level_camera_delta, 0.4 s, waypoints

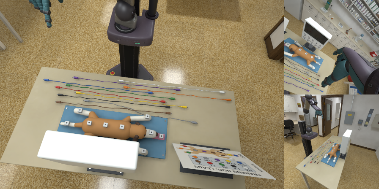R -264 423 502, 0 100 0, -12 0 -99, 72, tips 15 -12 123, 15 105 124, 7 43 75, -10 40 68, -21 38 63. Base. Camera 1079, 5 90 44, 100 -5 0

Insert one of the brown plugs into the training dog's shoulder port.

R508510492501497498501t500500500i500500500m500500500r500500498l500500497 B500500500
